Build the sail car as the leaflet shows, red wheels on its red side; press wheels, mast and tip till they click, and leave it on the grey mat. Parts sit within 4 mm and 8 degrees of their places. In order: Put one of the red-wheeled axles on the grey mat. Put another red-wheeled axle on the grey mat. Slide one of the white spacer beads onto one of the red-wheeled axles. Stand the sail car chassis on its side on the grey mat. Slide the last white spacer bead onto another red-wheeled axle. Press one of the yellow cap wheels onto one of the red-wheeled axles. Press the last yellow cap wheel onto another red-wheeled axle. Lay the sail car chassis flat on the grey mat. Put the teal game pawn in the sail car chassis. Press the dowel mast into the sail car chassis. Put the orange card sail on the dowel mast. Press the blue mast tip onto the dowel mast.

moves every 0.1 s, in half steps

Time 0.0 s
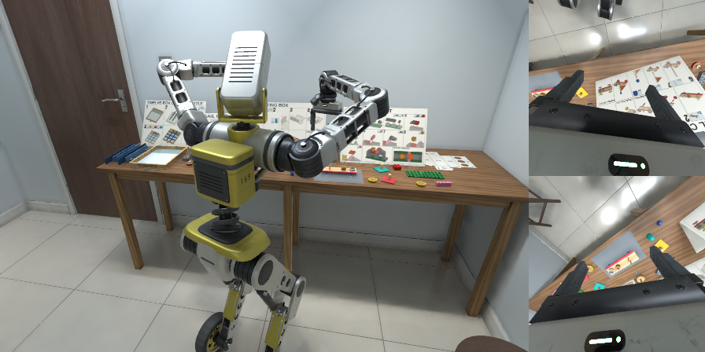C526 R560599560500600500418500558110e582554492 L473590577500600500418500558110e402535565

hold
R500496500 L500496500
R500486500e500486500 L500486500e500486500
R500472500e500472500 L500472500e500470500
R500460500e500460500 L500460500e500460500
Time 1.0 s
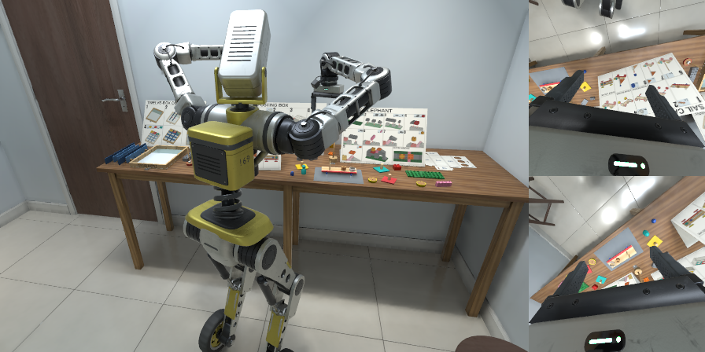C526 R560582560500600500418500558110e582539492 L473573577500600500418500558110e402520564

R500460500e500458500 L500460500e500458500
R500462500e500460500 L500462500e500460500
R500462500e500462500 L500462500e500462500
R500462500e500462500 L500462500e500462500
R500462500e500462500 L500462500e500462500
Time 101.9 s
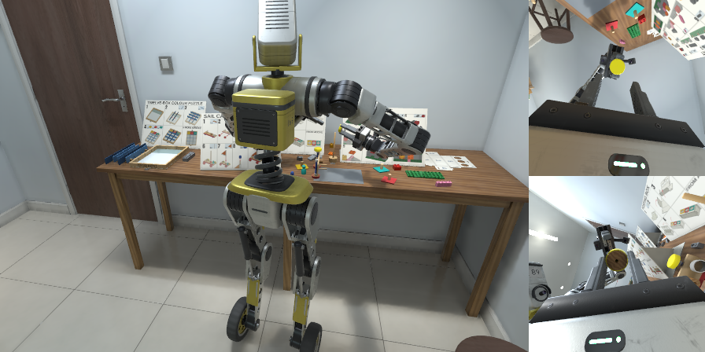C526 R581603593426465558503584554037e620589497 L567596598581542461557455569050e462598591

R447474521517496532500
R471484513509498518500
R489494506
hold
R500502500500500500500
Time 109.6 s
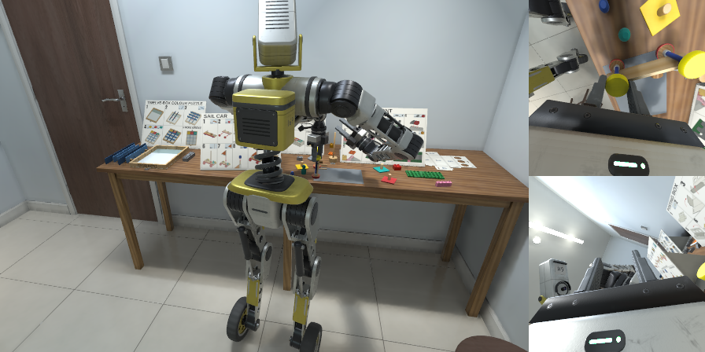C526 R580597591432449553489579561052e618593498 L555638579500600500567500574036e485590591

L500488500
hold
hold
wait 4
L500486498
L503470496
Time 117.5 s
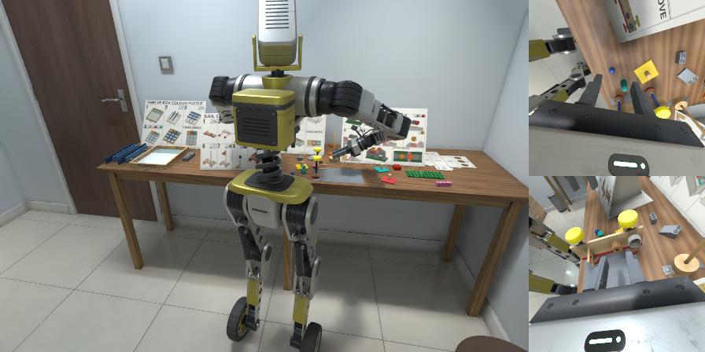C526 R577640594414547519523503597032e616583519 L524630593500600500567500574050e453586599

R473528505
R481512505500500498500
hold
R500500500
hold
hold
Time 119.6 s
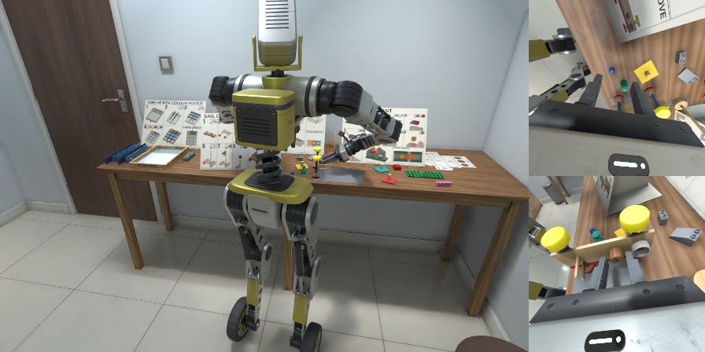C526 R564649597415550517520500598032e610587523 L524630593500600500567500574050e453586599

hold
hold
R500498500500500500468
hold
hold
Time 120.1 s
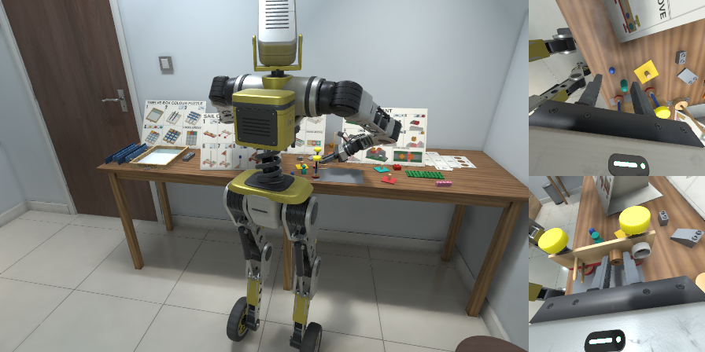C526 R564649597415550517520500598023e610587524 L524630593500600500567500574050e453586599

hold
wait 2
R502466498498500500500
R504430499494500497500e537456487
R509418496479506492500e542438492
R514428490462512487500e535432500
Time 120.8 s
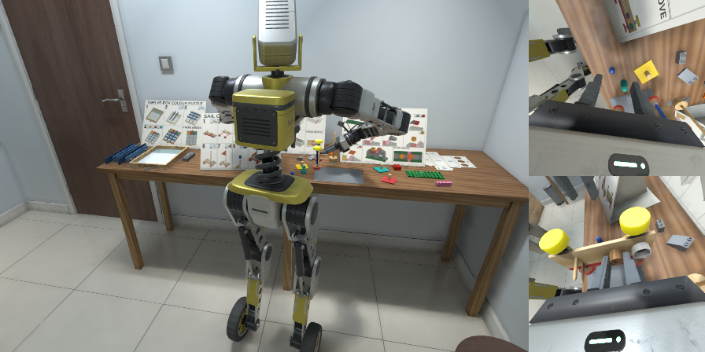C526 R565635596418556514524510597023e616579522 L524630593500600500567500574050e453586599

R521456488452516483500e520438512
R523484486446518482500e506448521
R521498484445522480500
R523502484445522478500
R523504486447524476500
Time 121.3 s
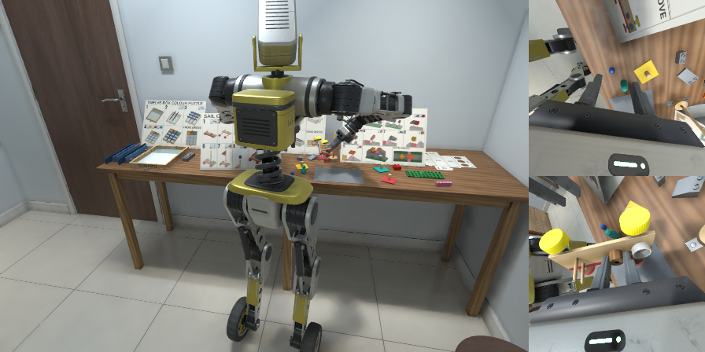C526 R571632592432573496546547575023e618566527 L524630593500600500567500574050e453586599

R523504486450526472500
R525504484453526471500
R525502484455528469500
R525502486458530466500
R525502486458530464500
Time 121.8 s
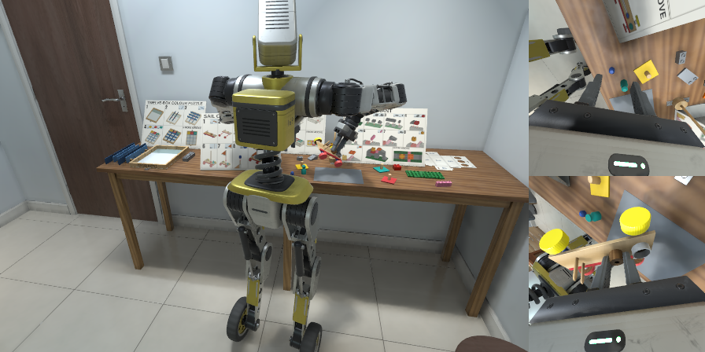C526 R578633588453585477577553536023e614558534 L524630594500600500567500574050e453586599

R525502484460530462500
R525502484465532461500
R525500486467532459500
R525502486469532458500e469482533
R525514486472532456500
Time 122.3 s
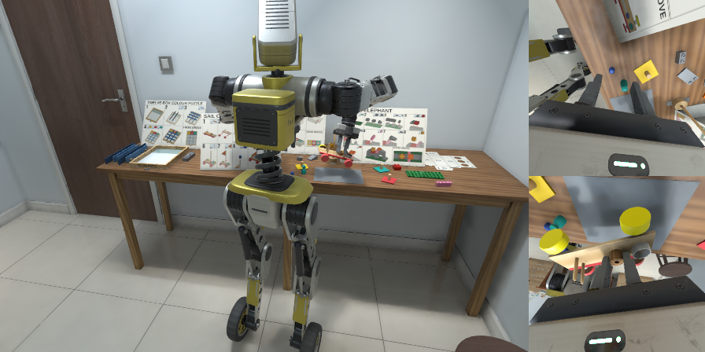C526 R585634584477588459597523496023e607552542 L524629594500600500567500574050e453586599

R525530486474530456500e467520526
R519560487480524468500e465552526
R512578492486516479500e459564521
R505570497
R500546500
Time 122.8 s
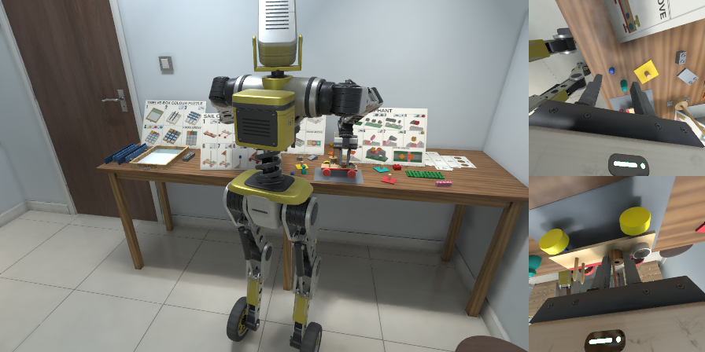C526 R589649582489586449598500479023e598564548 L524630594500600500567500574050e453586600

R500522500
R502508500500500498500
hold
hold
hold
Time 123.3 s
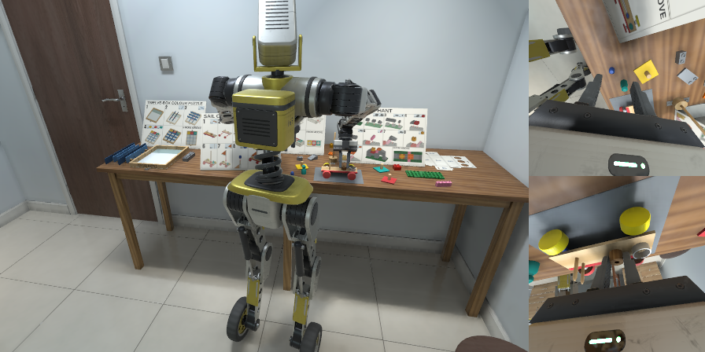C526 R589651582490586450598499479023e596566548 L524630594500600500567500574050e453586600

hold
hold
R498500500500500500510
R500500500500500500508
R500500500
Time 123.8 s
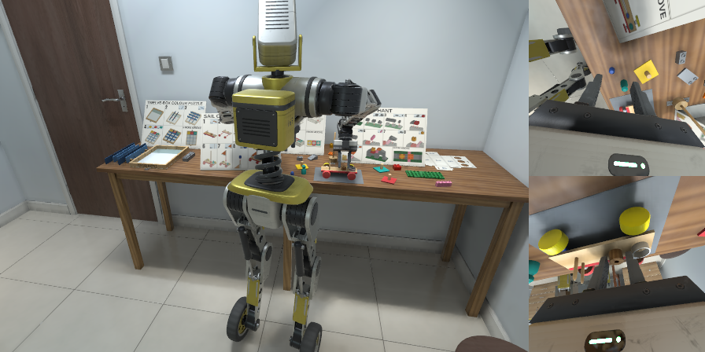C526 R589651582490586450598499479031e596566548 L524630593500600500567500574050e453586600

hold
R501484508 L486500508
R504458523 L464500520
R486442530507506497500 L444500526
R455442522514514490500 L438500529
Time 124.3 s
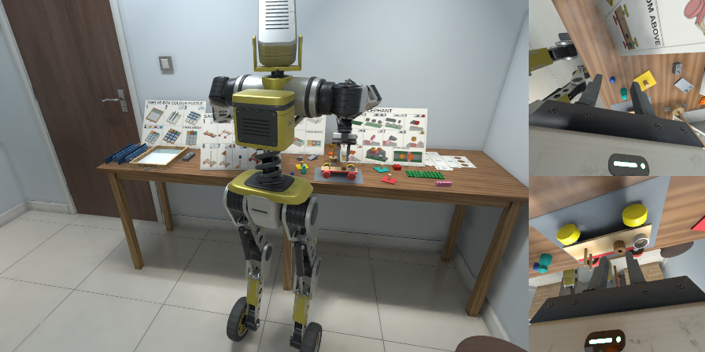C526 R587642587490588453597498476031e596562549 L515630598500600500567500574050e445584599

R431450512521520488500 L447500525
R417456507523524486500 L462500517
R411470506525526486505 L480500510
R409488506525526486500 L493500505
R409510506527528489500
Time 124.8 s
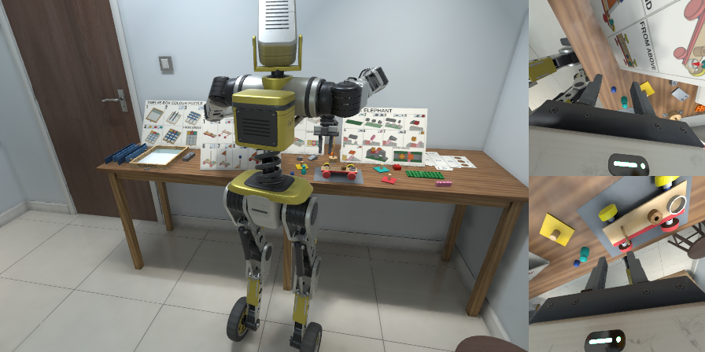C526 R564635588494597476588494454036e600545548 L508630601500600500567500574050e436582598

R411530508527528489500e459480525
R417542507524526490500e456500526
R426546507522524492500e459516523
R440540503519520495500e464518520
R459528503513514496500e473514513
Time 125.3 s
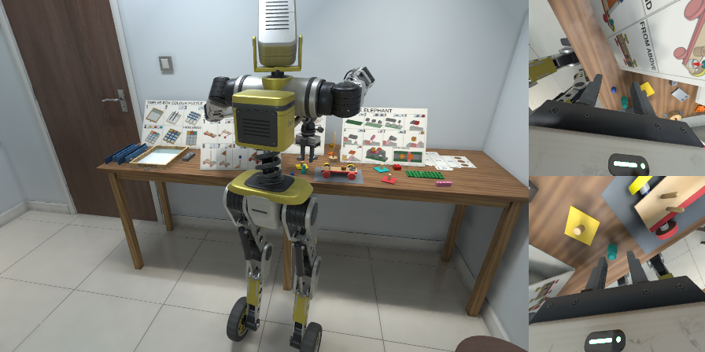C526 R544645590499600498576499435036e589545554 L508629601500600500567500574050e436583598

R477516502509508498500e486516508
R492508501
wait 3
R500500500
hold
hold
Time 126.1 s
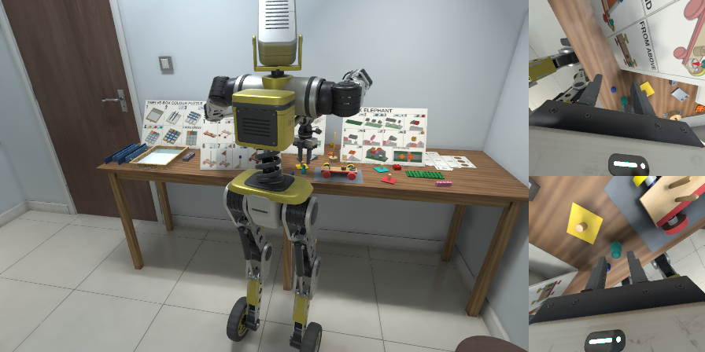C526 R542647590500600500575500434036e587547555 L508630601500600500567500574050e436582598

R498526500e498526500 Le502500500
R498550500e500554498
R498554498e498554498
R500542498500502500500
R500524500
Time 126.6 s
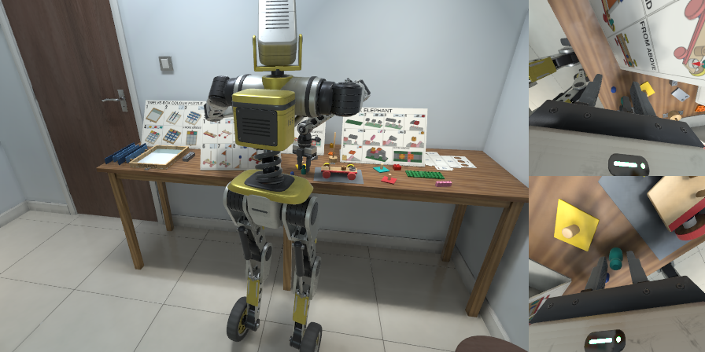C526 R542658590500600500574500433036e587557555 L508630601500600500567500574050e436582598

hold
hold
R500500500500500500464
R500500500
hold
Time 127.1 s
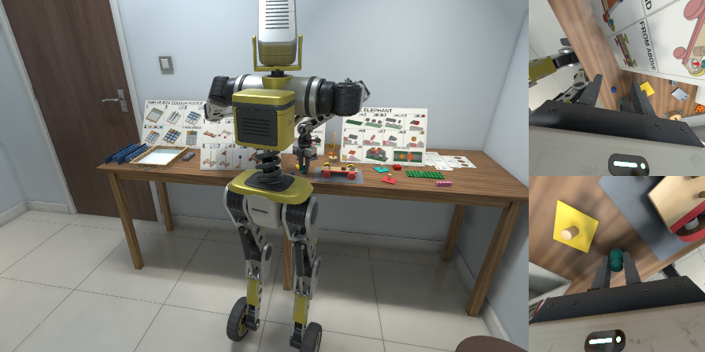C526 R542658590500600500574500433022e587558555 L508630601500600500567500574050e436582598

hold
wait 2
R502466498
R506432499500504500500
R525416497500514500500
R544418492500524500500
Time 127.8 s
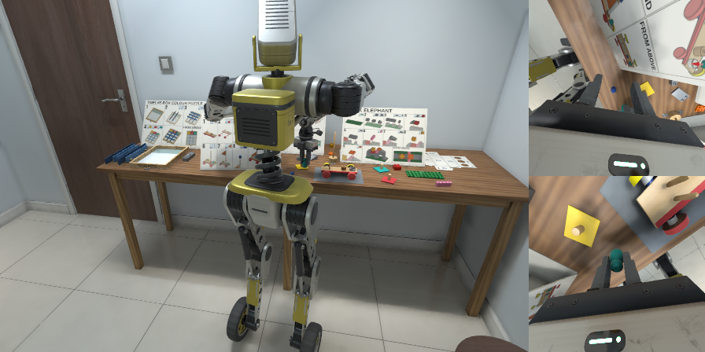C526 R544646589500600500571500430022e591549553 L508630601500600500567500574050e436582598

R565428490500534500500 L500500500
R578442486498544500500
R588454484498548500500
R593464483500550500500e557462445
R595476483500550500500e553476445
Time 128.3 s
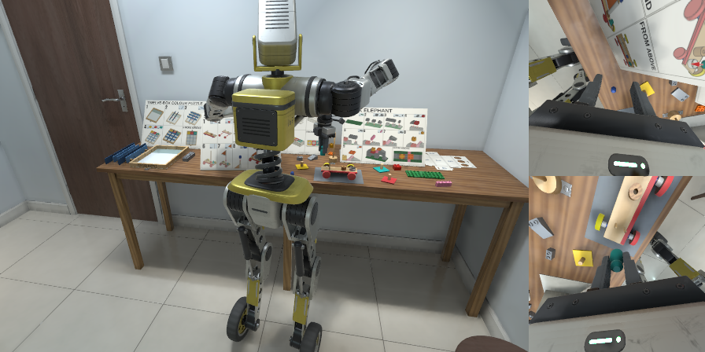C526 R566631586500600500537501407022e607537541 L508630601500600500567500574050e436582598

R597488483500550502500e558506440
R599506484498550500500e554520441
R599518484498550500500e544528447
R592524485500546500500e540534446
R582526485500540500500
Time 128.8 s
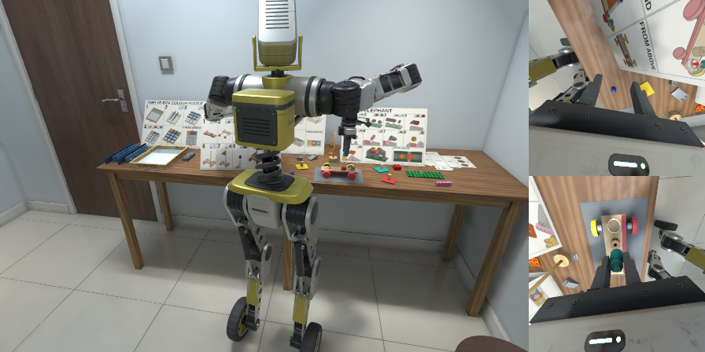C526 R592632581499600500492500400022e621542525 L508629601500600500567500574050e436582598

R553532489500526500500
R523530498500512498500
R506520499
hold
hold
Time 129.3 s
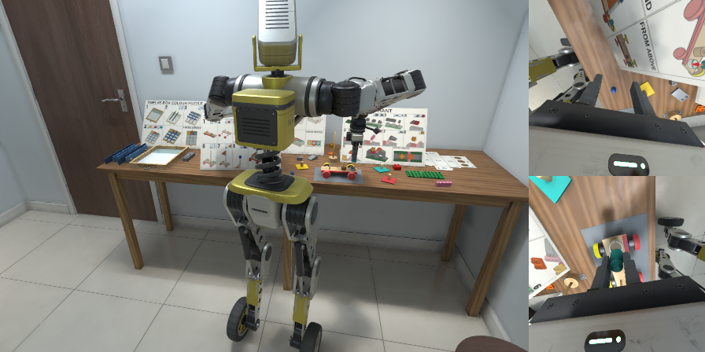C526 R599638580500600500479500402022e623546523 L508630601500600500567500574050e436582598

hold
hold
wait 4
R500522502500500498500
R499542504499500496500
R500542502499500496500
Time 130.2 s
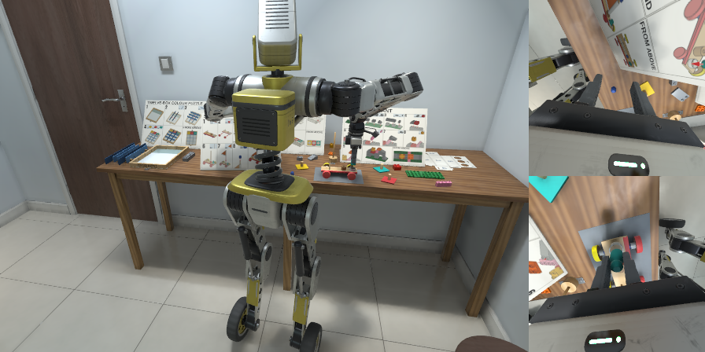C526 R599644581502600500479500402022e622548525 L508630601500600500567500574050e436582598

R500530502
R500522500500500498500e498524502 Le500502500
R500516500e500522498
R500508500e500514498
R500502500
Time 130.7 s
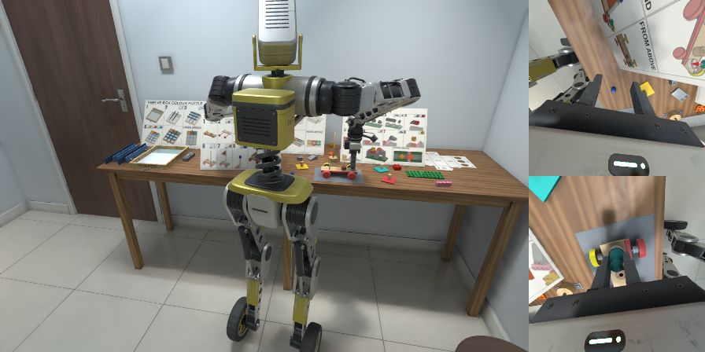C526 R599648581503600500479500402022e621553526 L508629601500600500567500574050e436582598

hold
hold
R500508500
R500514500
hold
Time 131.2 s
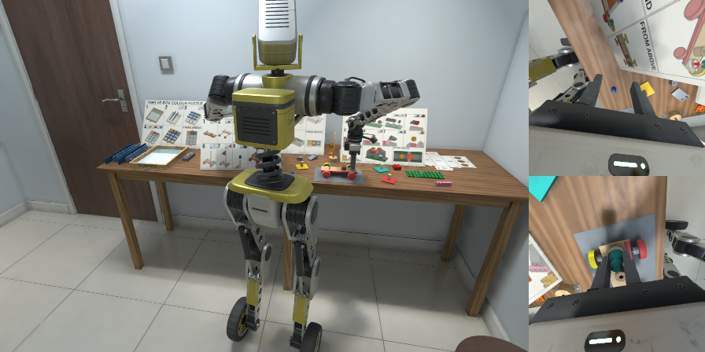C526 R599650581503600500479500402022e621554526 L508630601500600500567500574050e436582598

hold
hold
R500500500500500500511
hold
hold
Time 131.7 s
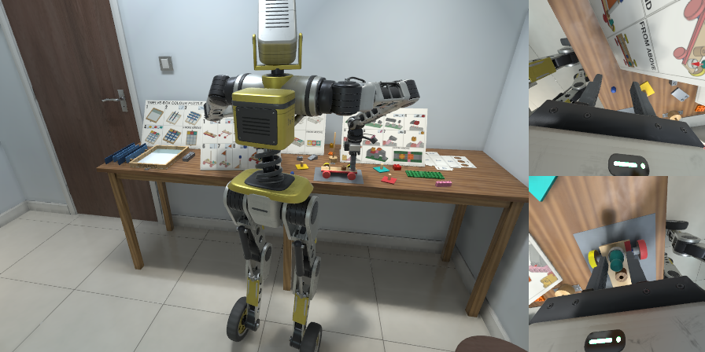C526 R599650581503600500479500402033e621554526 L508630601500600500567500574050e436582598

hold
R500484500
R500452500
R498428512500492498500
R492422533503476496500
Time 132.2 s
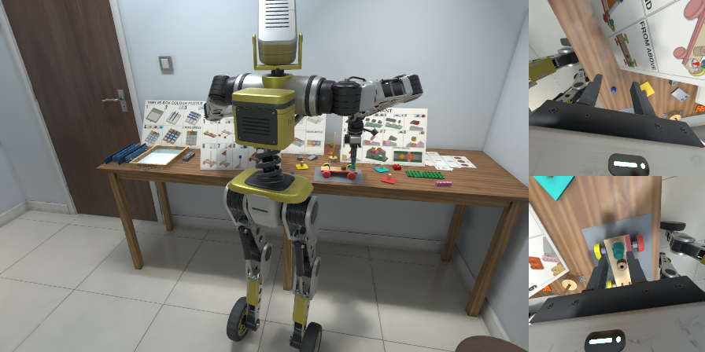C526 R599639583504600500484501401033e622549525 L508629601500600500567500574050e436582598

R486424554503460494500
R484430566503450492500
R482436576503446492503
R481444582504444491500
R478456585504444491500
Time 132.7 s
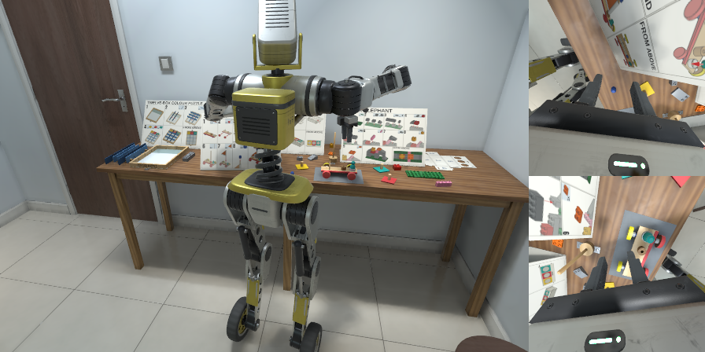C526 R594621602509599507532504405036e615542534 L508630601500600500567500574050e436582598

R477466591504444491500
R477478591502444488500
R477488589502448488500
R482494576504458491500
R488500553503470492500
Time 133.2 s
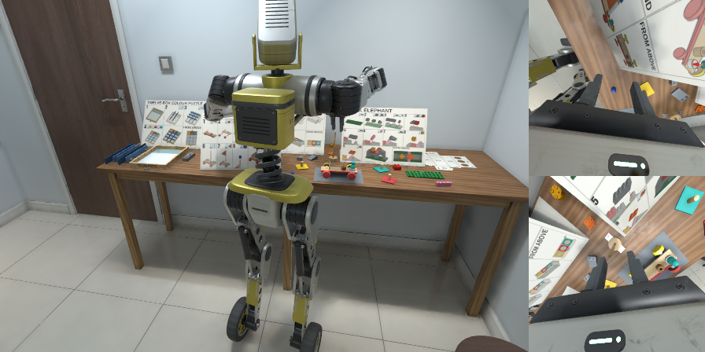C526 R588617625513598514571501429036e599545548 L508630601500600500567500574050e436582598

R493500529503482496500
R496500511
hold
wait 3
R502500500
hold
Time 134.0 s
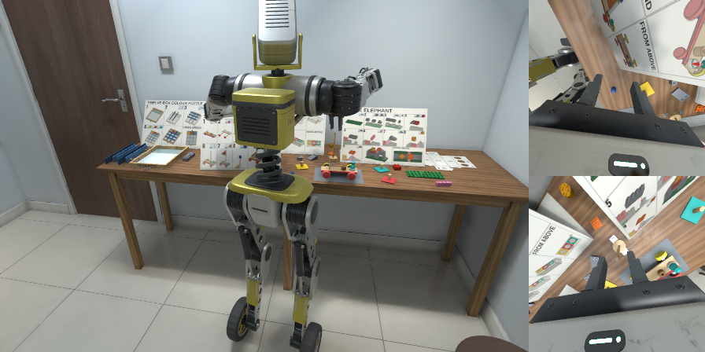C526 R587617627513598516574501433036e596546550 L508630601500600500567500574050e436582598

hold
hold
R496522497
R495542495
R496554497
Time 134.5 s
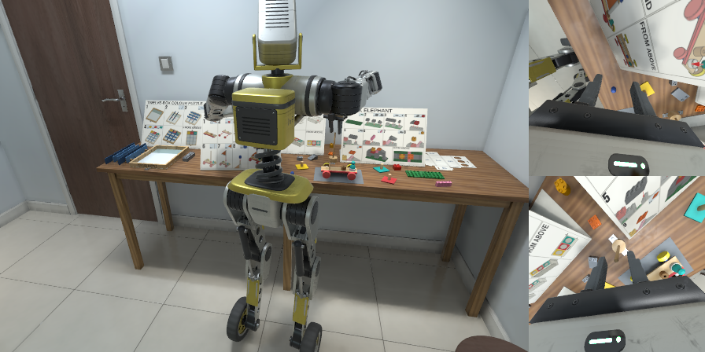C526 R586623627513598515574501433036e596548551 L508630601500600500567500574050e436582598

R500556500
R500556500
R500554500
R500544500
R500534500
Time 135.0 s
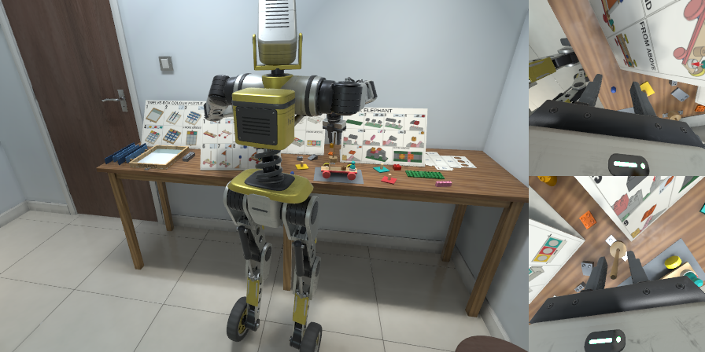C526 R587636627513598516574501433036e593557552 L508630601500600500567500574050e436582598

R500518500500500498500
hold
hold
hold
R500500500500500500464
hold
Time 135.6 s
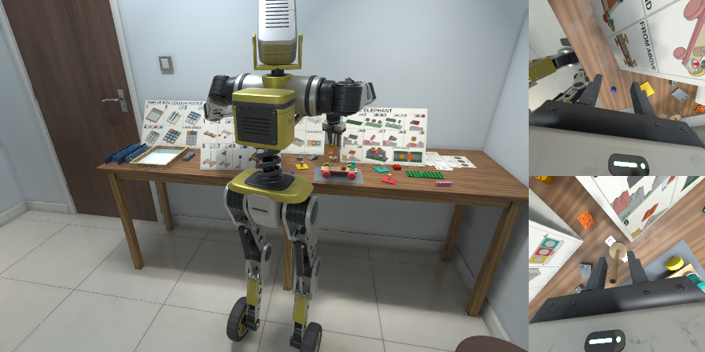C526 R586638627514598516574500433034e592558552 L508630601500600500567500574050e436582598

hold
hold
hold
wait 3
R502462498
R501426494500498500500
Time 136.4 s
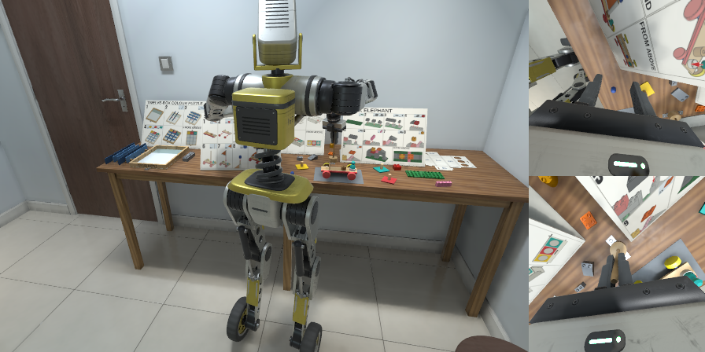C526 R586633627514598516574500433007e593557552 L508630601500600500567500574050e436582598

R503422464498488500500e554434471
R503442431498478500500e573434448
R505460407500470502500e581446434
R503472395498466502500e577458423
R504480391498464502500e570468417
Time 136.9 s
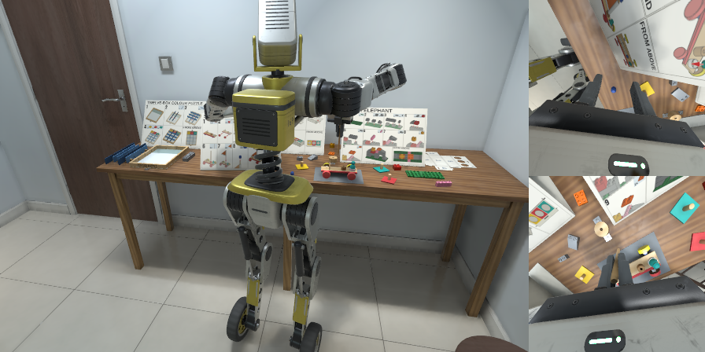C526 R588619605510598519588500453007e612541537 L508630601500600500567500574050e436582598

R504482393498464500500e560470416
R503482395500464500500
R502486403498468500500
R502506433498478502500
R502524466498488502500
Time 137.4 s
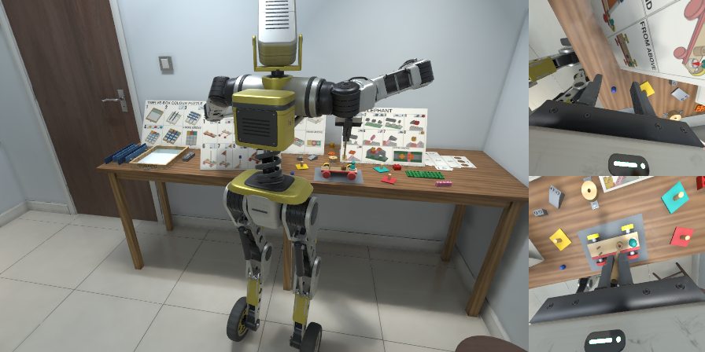C526 R589617582504598520598500478007e625537517 L508629601500600500567500574050e436582598

R500520488
hold
hold
hold
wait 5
R503520507
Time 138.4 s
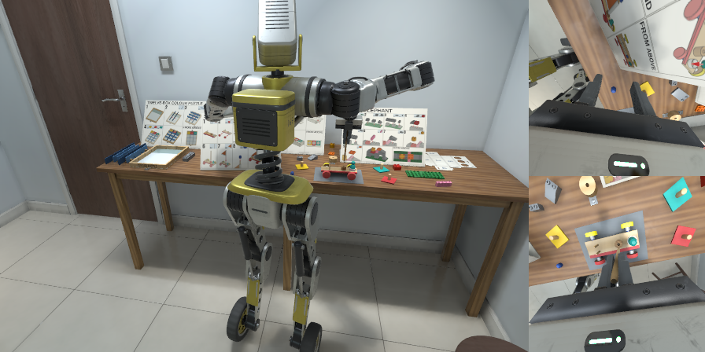C526 R589619581504598520598500479007e625538516 L508630601500600500567500574050e436582598

R506538511
R504536509
R503524505
R500518502
R500514500
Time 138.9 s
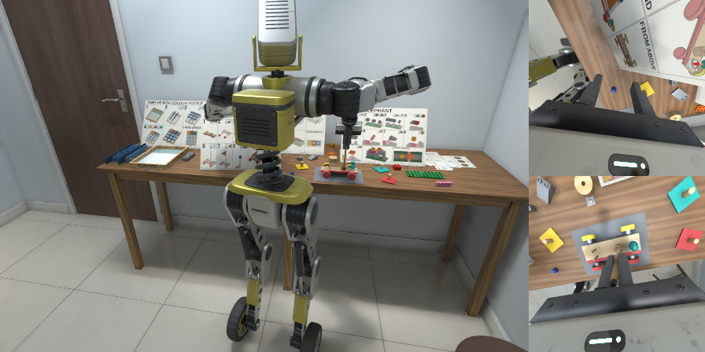C526 R589627583504598520598500479007e625542519 L508630601500600500567500574050e436582598

R500508500
hold
hold
R500500500
R500502500
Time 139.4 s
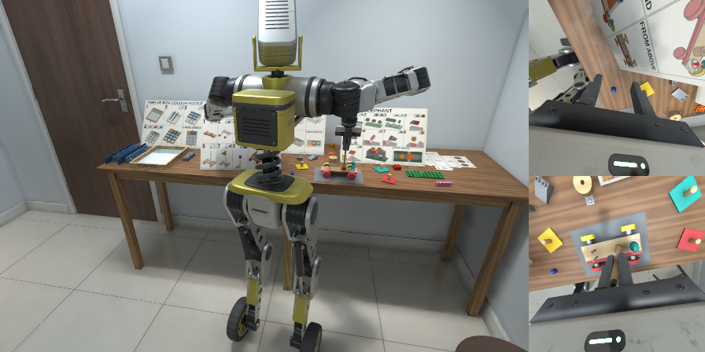C526 R589628583504598520598500479007e625542519 L508630601500600500567500574050e436582598

R500510500
R500520500
R500524500
R500524500
R500526500e497506508
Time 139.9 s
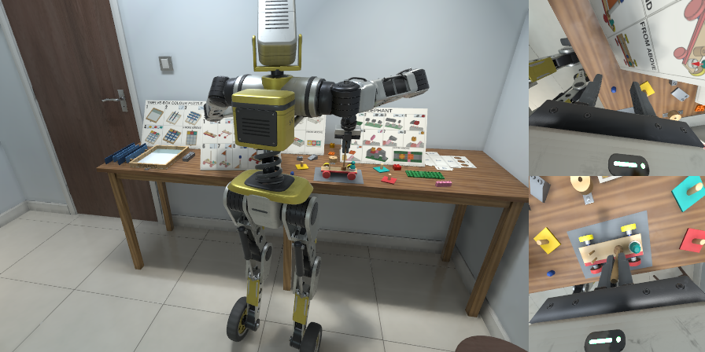C526 R589631583504598520598500479007e624544520 L508629601500600500567500574050e436582598

R502532500
R504534499
R505532497500500500500
R505522497
R505510497
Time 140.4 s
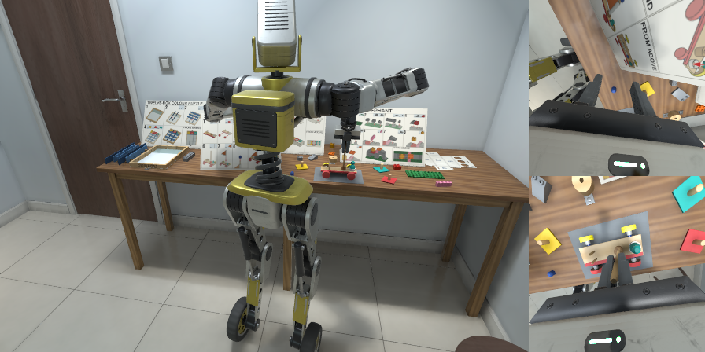C526 R589631584504598521598500479007e624544520 L508630601500600500567500574050e436583598

R504500499
R502490498
hold
R500494500
R500498500
